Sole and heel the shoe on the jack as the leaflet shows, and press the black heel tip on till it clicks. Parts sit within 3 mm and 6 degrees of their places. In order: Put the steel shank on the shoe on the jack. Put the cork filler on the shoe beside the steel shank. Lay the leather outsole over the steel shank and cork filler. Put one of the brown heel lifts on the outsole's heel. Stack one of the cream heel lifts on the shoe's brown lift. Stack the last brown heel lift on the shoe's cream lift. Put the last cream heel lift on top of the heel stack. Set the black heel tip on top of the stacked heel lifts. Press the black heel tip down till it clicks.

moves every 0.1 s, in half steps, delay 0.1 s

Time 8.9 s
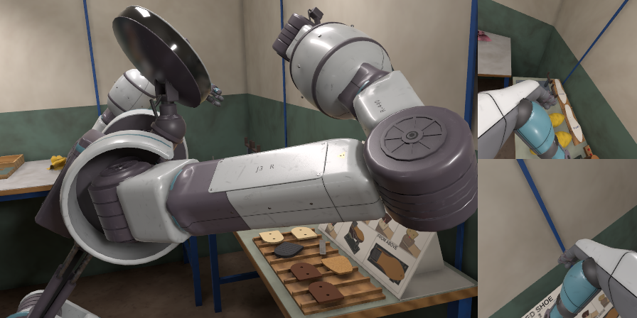C513 R578523503533560573588509453119t521486652i530630654m506630655e557533374 L479532657580558486506469405119t521514652i530370654m506370654e360578625

hold
B499501500
B497504500
B495508500
B492513500
B489517500
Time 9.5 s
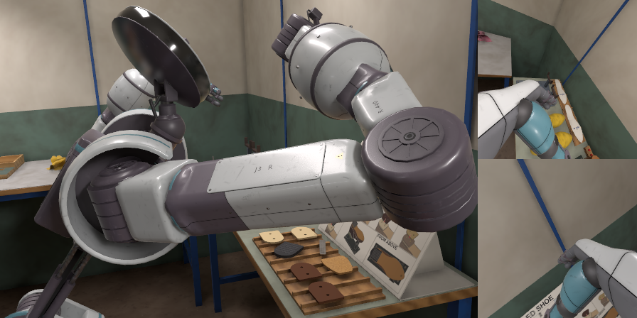C513 R577523505533560573588509453119t521486652i530630654m506630655e554533376 L477532658580558486506470405119t521514652i530370654m506370654e358577627

B486521500
B483524501
B481528501
B479531501
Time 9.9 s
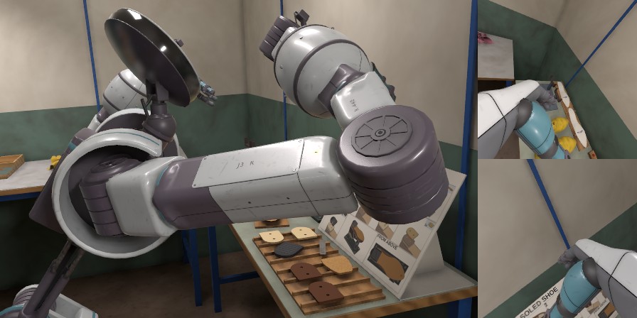C513 R571523512533560573588509453119t521486652i530630654m506630655e549533382 L471532665580558486506469405119t521514652i530370654m506370654e352577633

B478534500
B476536500
B475538500
B474539501
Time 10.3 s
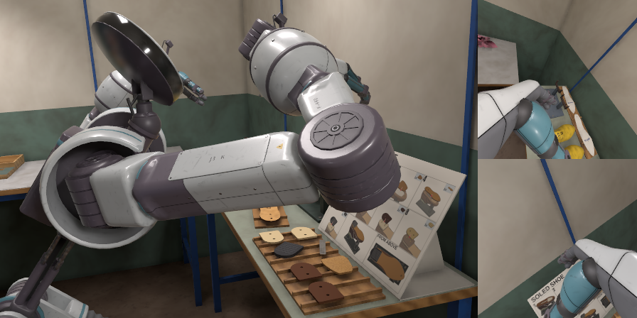C513 R559523524533560573588509454119t521486652i530630654m506630655e538533394 L459532677580558486506469405119t521514652i530370654m506370654e341577645

B473540501
B472540501
B472541500
B473541501
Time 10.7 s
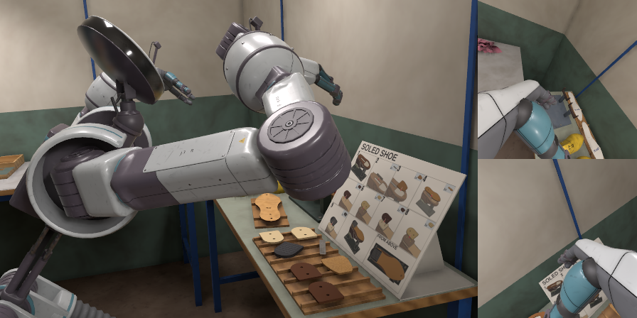C513 R545523538533560573588509454119t521486652i530630654m506630655e524533409 L445532691580558487506469405119t521514652i530370654m506370654e326577659

B474540501
B475538501
B476536500
B477534500
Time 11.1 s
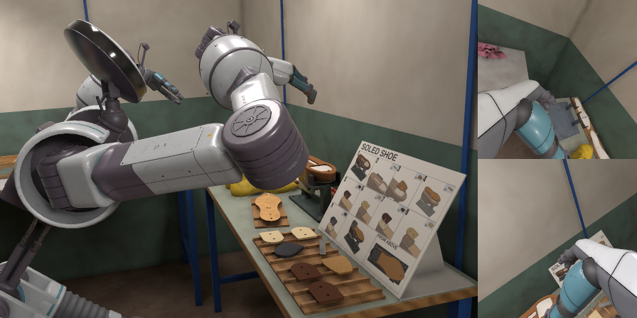C513 R530523555532560573588509454119t521486652i530630654m506630655e508533426 L429532707581558487506469405119t521514652i530370654m506370654e310577676

B478532500
B480529501
B483525501
B486522500
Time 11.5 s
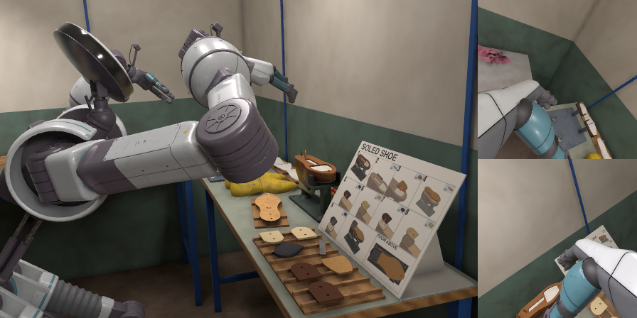C513 R519522566532560573588509454119t521486652i530630654m506630655e498533437 L418532718581558487506469405119t521514652i530370654m506370654e299577686

B488518500
B490514500
B493510500
B496506500
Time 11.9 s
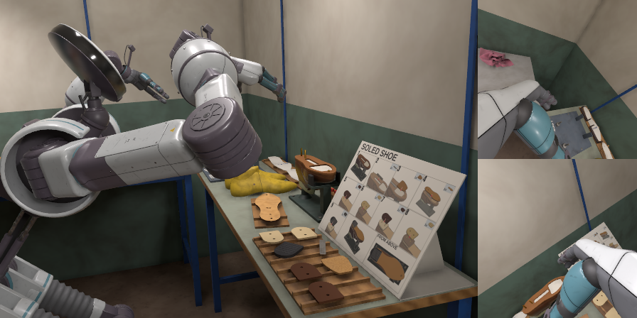C513 R514523571532560573588509454119t521486652i530630654m506630655e493533441 L413532724581558487506469405119t521514652i530370654m506370654e295578691

hold
hold
hold
hold
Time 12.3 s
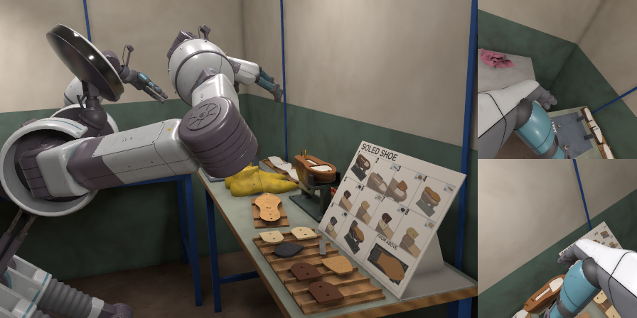C513 R513523572532560573588509454119t521486652i530630654m506630655e492533443 L412532725581558487506469405119t521514652i530370654m506370654e293578692

hold
hold
hold
hold
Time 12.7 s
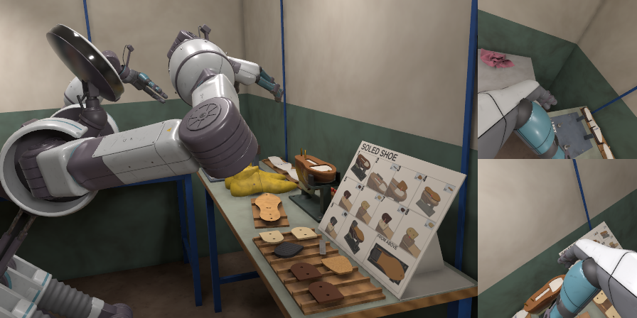C513 R513523572532560574588509454119t521486652i530630654m506630655e492533443 L412532725581558487507469405119t521514652i530370654m506370654e293577692

E499499
E484493
E455480
E420464
E392451
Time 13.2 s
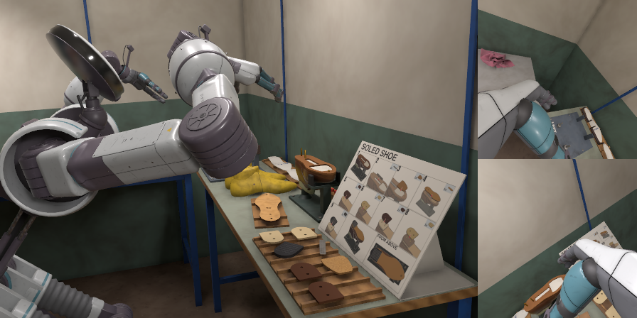C513 R513523572532560574588509454119t521486652i530630654m506630655e492533443 L412532725581558487507469405119t521514652i530370654m506370654e293577692

E382446
E393451
E423465
hold
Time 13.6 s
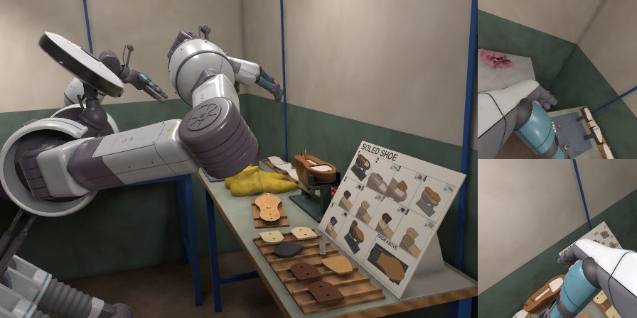C513 R513523572532560574588509454119t521486652i530630654m506630655e492533443 L412532725581558487507469405119t521514652i530370654m506370654e293578692

hold
hold
hold
hold
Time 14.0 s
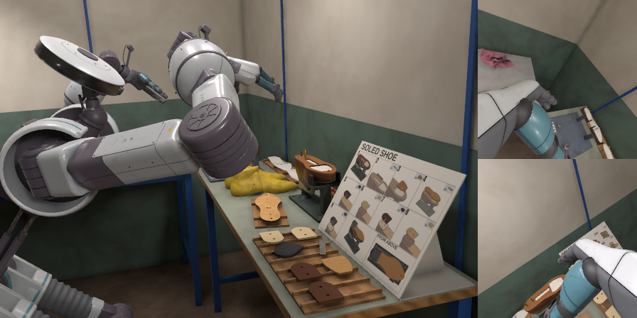C513 R513523572532560574588509454119t521486652i530630654m506630655e492533443 L412532725581558487507469405119t521514652i530370654m506370654e293578692

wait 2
Ri499500500m500498500
Ri497500500m500476498
Ri494500500m501446482
Ri493500499m502433454
Rm502451448
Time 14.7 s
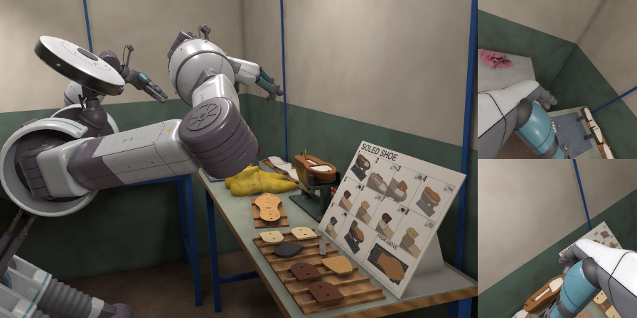C513 R513523572532560574588509454103t521486652i525629653m506589645e492533443 L412532725581558487507469405119t521514652i530370654m506370654e293578692

Rm502479463
hold
Rm501498492
Ri499499500m500500494
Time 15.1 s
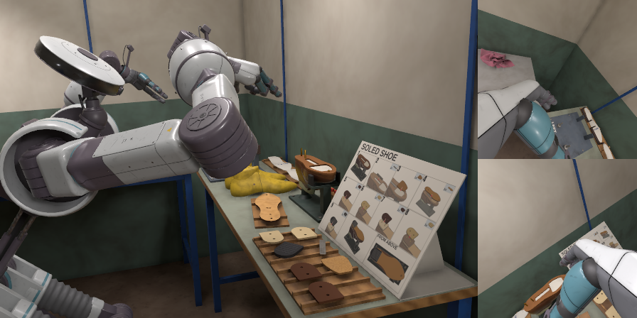C513 R513523572532560574588509454084t521486652i522625654m509554597e492533443 L412532725581558487507469405119t521514652i530370654m506370654e293578692

R504510494t500503501i499496500
R512524486498500500500t500507501i500493500m500500498
R522544474494498502500t500510501i500493499
R529558466490494504500t500511501i500493499
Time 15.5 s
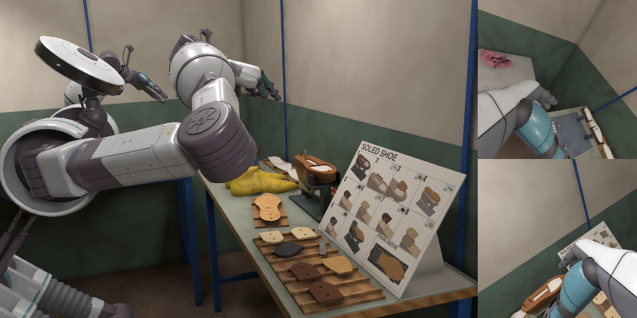C513 R515527570532561573589508454072t522493653i522616655m509554593e491536439 L412532725581558487506469405119t521514652i530370654m506370654e293578692

R535572457484492506500t500510500i500493499e475536448
R539582453480492508500t500510500i500492500
R543588451476490508500t500511500i500490496
R543588451474490508500t500510499i501489491
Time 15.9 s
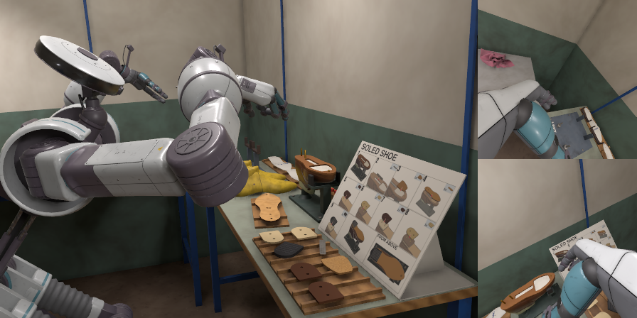C513 R522544560524572565591507459054t522506653i522605654m509554593e486545429 L412532725581558487506469405119t521514652i530370654m506370654e293577692

R543588451472488508500t500510493i502490485e475526462
R543588453472488508500t502510486i503491484e477522466
R543588453470488508500t502510483i502491490e482520472
R541588453470488508500t502506487i502491496
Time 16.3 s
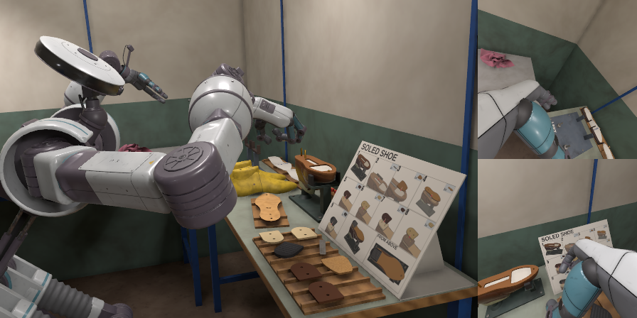C513 R530560552516583554593505465035t523519644i524592637m509554593e483549424 L412532725581558487506469405119t521514652i530370654m506370654e293578692

R541590455468488507500t500507492i500497499
R541592455468488507500t500508497i500496500
R541590455470488504500t500505500i500499500e494514494
R539590455470488504500t500505501i501491497m500500498
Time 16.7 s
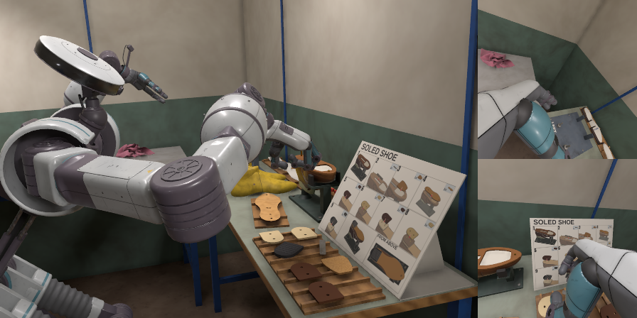C513 R538579541507593535596503472022t524528633i525586635m509554593e481554421 L412532725581558487507469405119t521514652i530370654m506370654e293577692

R539590457470490502500t500500499i500498500m499500500
R537594457472490502500t500503499m500500501
R537594459474490502500t501507497i501495499m500500499e498522496
R535592459476490502500t502517494i503484493m500500496e498518498
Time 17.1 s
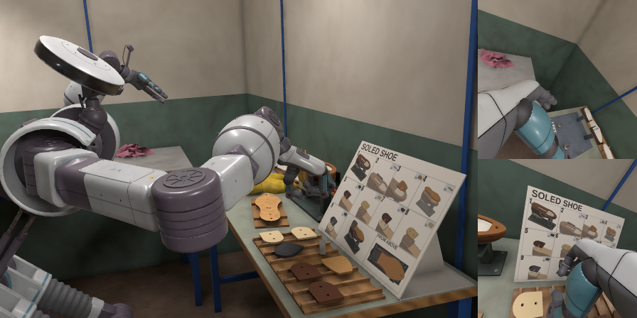C513 R546598532503599516598501480017t524531633i526583635m508554593e480558420 L412532725581558487507469405119t521514652i530370654m506370654e293577692

R531582465480492500500t500500501i500502500m500500501e500518502
R526574472484494500500t499495502m500500502e498522498
R518560480490496498500i498511504e498518498
R510548486494498498500
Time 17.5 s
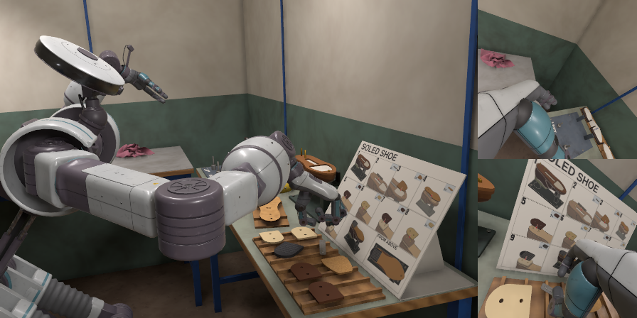C513 R552616524501600502599499486015t524534633i526583635m508554593e480563420 L412532725581558487507469405119t521514652i530370654m506370654e293578692

R506528494
R502512498
R500502500
hold
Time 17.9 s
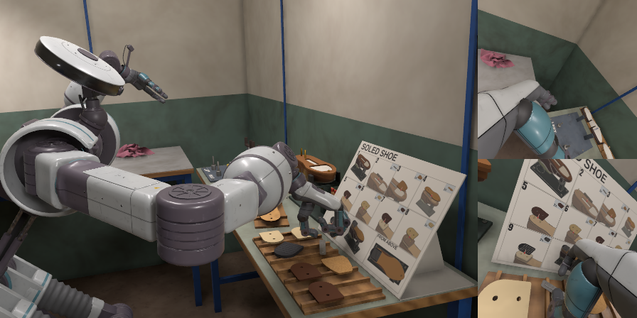C513 R553620523502600501599498486016t524532633i526584635m508554593e479564420 L412532725581558487507469405119t521514652i530370654m506370654e293578692

hold
R498502500500500502500
R496506498
R496510496
R496510496500500502500
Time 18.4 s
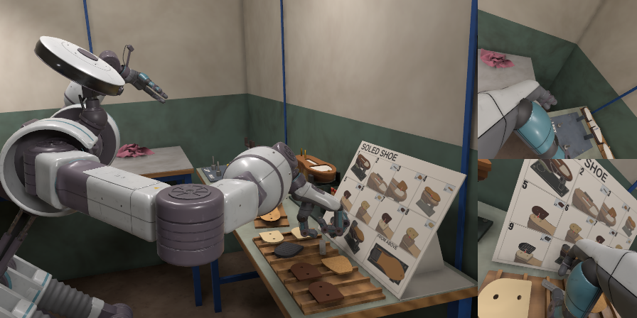C513 R553621523501600501599499486016t524532633i526584635m508554593e479565419 L412532725581558487507469405119t521514652i530370654m506370654e293578692

R496510496
R496512498
R498512498
R500512500
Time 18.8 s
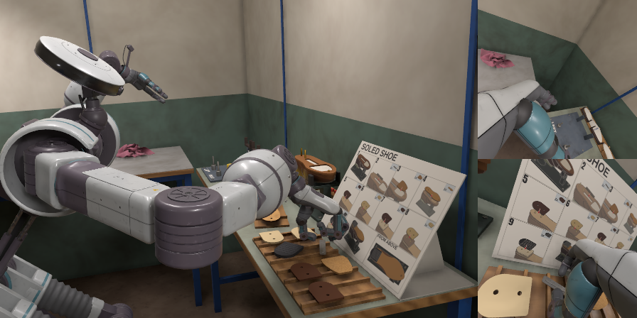C513 R552623522500600501599500486016t524532633i526584635m508554593e479566419 L412532725581558487507469405119t521514652i530370654m506370654e293578692

R500512500
R500512502
R500510500
R500506500
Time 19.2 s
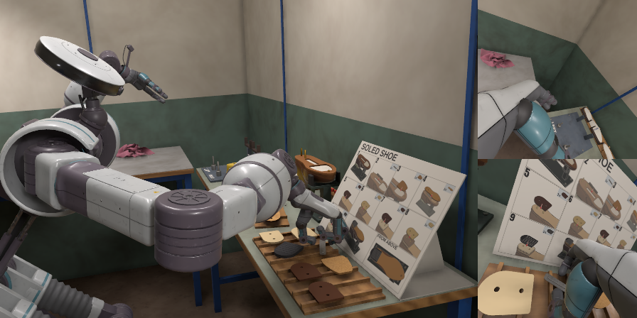C513 R552625522500600501599500486016t524532633i526584635m508554593e479567419 L412532725581558487507469405119t521514652i530370654m506370654e293578692

hold
hold
Rt500502500i500498500
Rt500505500i500495500
hold
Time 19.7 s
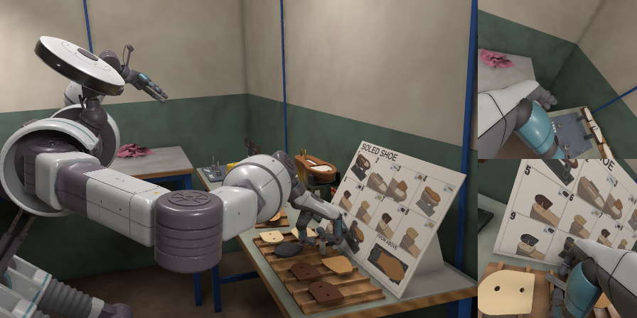C513 R552626522500600501599500486014t524534633i526582635m508554593e479567419 L412532725581558487507469405119t521514652i530370654m506370654e293578692

Ri500495500
Ri500495500
Rt500501500
Rt500502500i500495500
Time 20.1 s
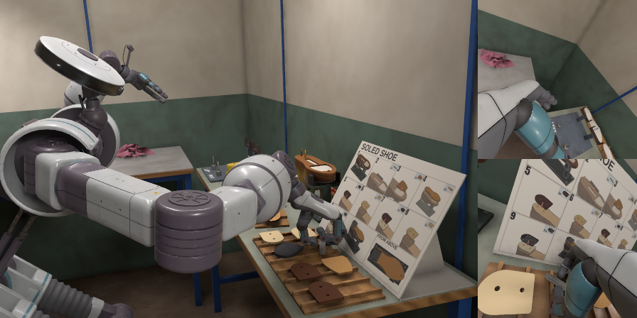C513 R552626522500600501599500486007t524538633i526576635m508554593e479567419 L412532725581558487507469405119t521514652i530370654m506370654e293578692

Rt500503500i500495500
Rt500504500i500495500
Rt500504500i500495500
Rt500501500i500498500
